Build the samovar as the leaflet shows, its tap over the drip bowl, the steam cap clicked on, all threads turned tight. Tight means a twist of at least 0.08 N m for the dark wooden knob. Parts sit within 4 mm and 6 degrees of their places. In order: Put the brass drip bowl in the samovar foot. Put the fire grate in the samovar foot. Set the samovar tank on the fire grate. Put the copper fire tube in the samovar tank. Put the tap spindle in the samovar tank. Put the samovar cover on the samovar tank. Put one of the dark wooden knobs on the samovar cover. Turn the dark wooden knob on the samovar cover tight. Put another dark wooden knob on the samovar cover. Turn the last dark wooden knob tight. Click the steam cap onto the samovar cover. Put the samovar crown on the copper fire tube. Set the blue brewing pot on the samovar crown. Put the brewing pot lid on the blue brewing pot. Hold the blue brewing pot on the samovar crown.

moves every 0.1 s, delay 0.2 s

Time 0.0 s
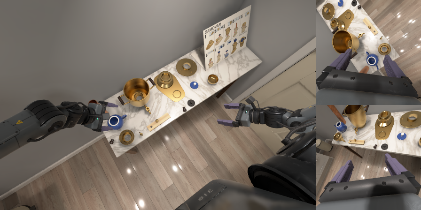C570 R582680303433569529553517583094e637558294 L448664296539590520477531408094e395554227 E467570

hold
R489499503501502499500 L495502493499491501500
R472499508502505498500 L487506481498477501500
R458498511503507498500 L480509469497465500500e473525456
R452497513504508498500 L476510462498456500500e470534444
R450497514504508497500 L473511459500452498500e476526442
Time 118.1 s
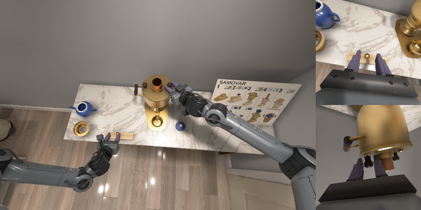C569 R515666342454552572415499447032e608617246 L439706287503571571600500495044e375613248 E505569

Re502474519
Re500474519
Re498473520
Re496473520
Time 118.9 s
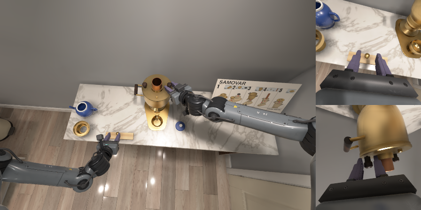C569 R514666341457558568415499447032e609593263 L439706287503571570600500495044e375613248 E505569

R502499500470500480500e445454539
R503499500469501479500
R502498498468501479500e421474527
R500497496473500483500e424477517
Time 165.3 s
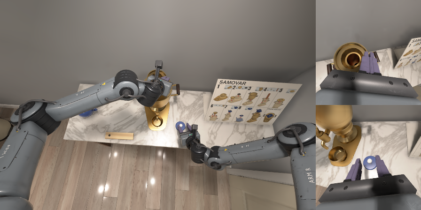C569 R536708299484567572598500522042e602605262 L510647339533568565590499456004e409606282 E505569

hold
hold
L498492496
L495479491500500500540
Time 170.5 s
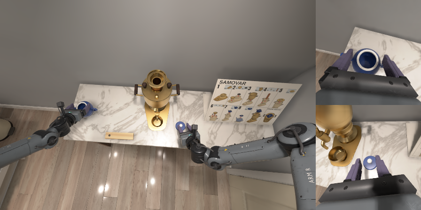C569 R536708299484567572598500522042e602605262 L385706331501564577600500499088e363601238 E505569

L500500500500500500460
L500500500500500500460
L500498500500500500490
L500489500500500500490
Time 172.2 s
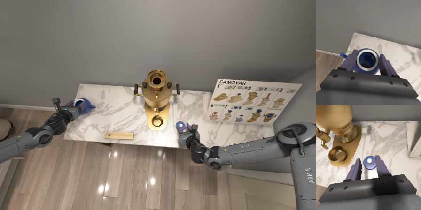C569 R536708299484567572598500522042e602605262 L388693332501564577600500499063e359593235 E505569

L541468506
L542468507
L542468507
L542469506500499500500
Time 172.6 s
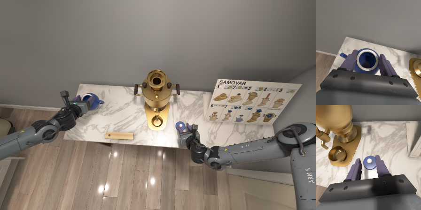C569 R536708299484567572598500522042e602605262 L405680334500564577600500500063e358591237 E505569

L542468506
L542468507
L541468507501499500500
L541468507e514509523
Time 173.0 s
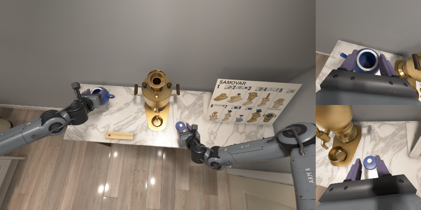C569 R536708299484567572598500522042e602605262 L424666336499564577600501501063e360592242 E505569

L541468506
L540466507500499499500
L539467506
L537467506e545542524
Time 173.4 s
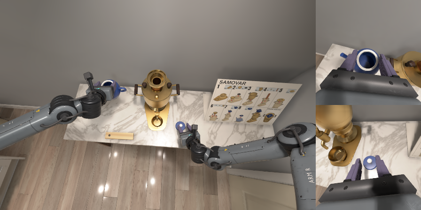C569 R536708299484567572598500522042e602605262 L442653339498564577600501502063e367597251 E505569

L528473505e551549513
L519480503500499500500e553550505
L516483502e562552497
L517483503e576558483
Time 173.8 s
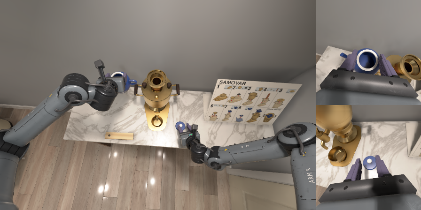C569 R536708299484567572598500522042e602605262 L456639341498564577600500503063e384613260 E505569

L517483502e582551476
L518482501e571532482
L526476502500498500500e555514495
L535472504e539501507
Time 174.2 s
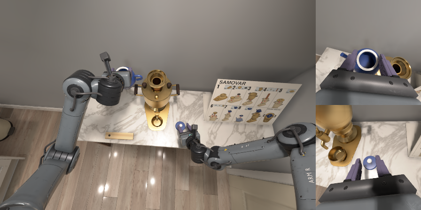C569 R536708299484568572598500522042e602605262 L463631342497564577600500503063e416636255 E505569

L544475503e524491517
L548483503500500500500e518486522
L549491502e516484524
L549497502500499500500e515483523
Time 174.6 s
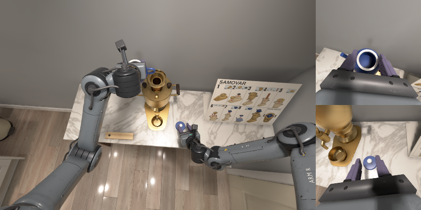C569 R536708299484567572598500522042e602605262 L479621343496564577600500505063e435638256 E505569

L537505501e508486518
L522511500e499491511
L509511500e494496505
L502507500e495498502
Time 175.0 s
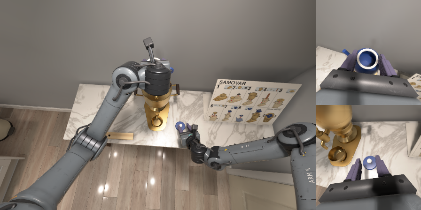C569 R536708299484567572598500522042e602605262 L496620344494564577600501507063e441630266 E505569

L501504500e497500500
L501502500e499500500
hold
hold
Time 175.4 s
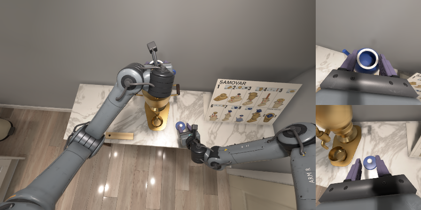C569 R536708299484567572598500522042e602605262 L499624344495564577600500506062e439629268 E505569

hold
L501500497503502500500
L501502495505503501500
L499505497
L499506500
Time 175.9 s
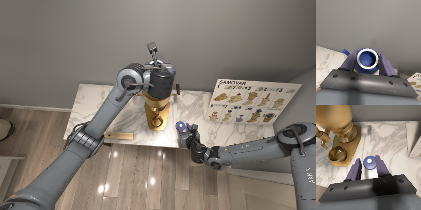C569 R536708299484567572598500522042e602605262 L499624343496563578600500505062e437629268 E505569

L500507500
L500507500
L500504500
hold
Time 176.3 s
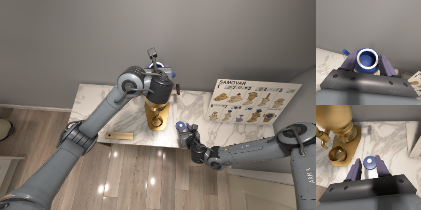C569 R536708299484567572598500522042e602605262 L499627343496561579600501504062e432627270 E505569

hold
hold
L500500500
hold
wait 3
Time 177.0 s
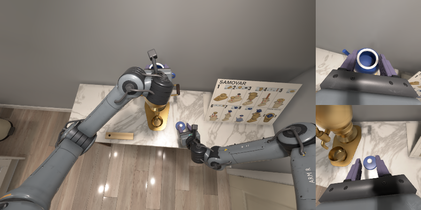C569 R536708299484567572598500522042e602605262 L499628343496560580600501504062e431627270 E505569

hold
hold
hold
L500499500500500500517
L500500500
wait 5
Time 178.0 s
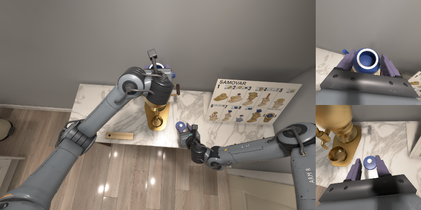C569 R536708299484567572598500522042e602605262 L499628343496561580600501504079e431627270 E505569

R499506503e500506496 L501492495
R498516507e499514491 L501479488
R499522508e498519488 L495481480500502500500
R499521508e497519487 L485493474500504500500
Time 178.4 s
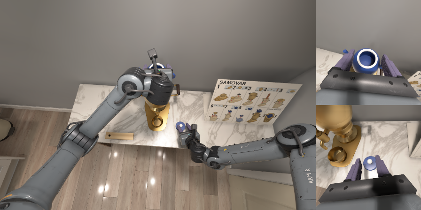C569 R536709299484567572598500522042e602606261 L499627342496560580600501504079e433628269 E505569

R497519508e497517487 L476511473499505500500
R497517508499500500460e497516488 L471528476499506500500
R498512506499500500460e498512491 L472534480499507500500
R500505503500500500460 L474532483499506500500
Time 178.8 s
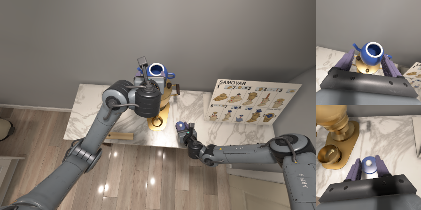C569 R535719304484568572598500522042e601614256 L492625330502561579600500497079e434637256 E505569

L478529485499506500500
R501500500500500500469 L482527487499506500500
L486522490499505500500
L488518494499503500500
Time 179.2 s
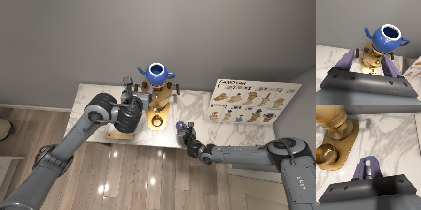C569 R535721305484568572598500522018e600617253 L482638324509562578599500489079e410636252 E505569

L489517495499502500500
R500500500 L490517495499502500500e468438522
L489516495499503500500e475445512
L489515495499503499500
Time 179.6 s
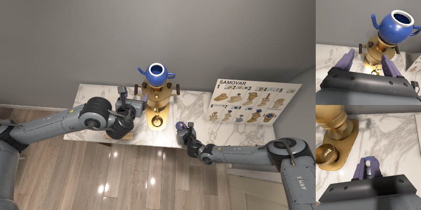C569 R535721305484568572598500522017e600617253 L476647319513562577599501483079e387609266 E505569

L489516494499503499500e488460507
L487519493499504500500e490471502
L486521492499504500500e495477503
R500497500 L485520493500503500500e499483504
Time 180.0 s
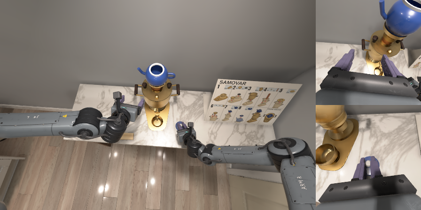C569 R535721305484568572598500522017e600617253 L472653317516563576598500480079e379588271 E505569

R500487500e509496496 L486520493500504500500e498495499
R501478500e515494493 L488519493e495504493
R501478499e514492495 L493511496500502500500
R500482501 L499503498500501500500
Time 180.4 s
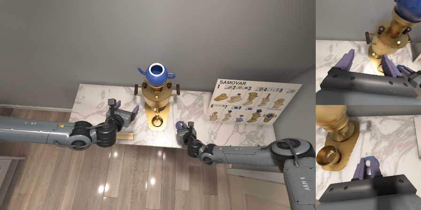C569 R535717305484568571598500522017e602616253 L465663314520564574596500474079e377581272 E505569

R499489502 L500500501
hold
hold
hold
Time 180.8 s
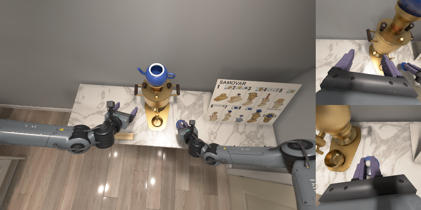C569 R535711305484568571598500522017e607613251 L463666313521564574596500472079e376583271 E505569

R497484505
R495466510500499500500
R493455515500498500500
R492450517500498500500
